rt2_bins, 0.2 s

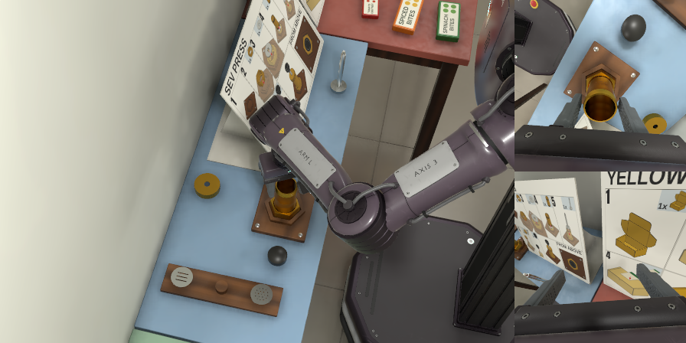R 462 -483 208, 54 54 -65, 52 -82 -25, 110. L 443 133 103, 0 -1 -100, 88 47 0, 56. Camera 329 955 1500, 11 -52 -85, -97 -22 1

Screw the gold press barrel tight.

0 128 128 128 128 128 128 0 128 128 128 128 128 128 132
